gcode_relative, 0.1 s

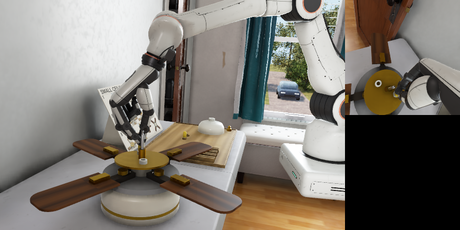R 654 264 180, -26 -6 -96, 94 21 -27, 0, tips 18 64 174, 33 70 177, 3 70 175, -14 61 80, -31 59 72. Base. Camera 498 1046 432, 9 -97 -23, -99 -10 5

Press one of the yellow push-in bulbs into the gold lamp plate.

G91 G1 X0.7 Y0.3 Z9.5 A0.0 B0.0 C0.0 S0.3
M100 (thumb) -2.2 -22.5 7.9
M100 (index) 1.9 13.3 4.1
M100 (middle) 0.2 13.4 4.6
M100 (ring) -0.1 -1.8 5.9
M100 (little) 0.0 0.0 2.9
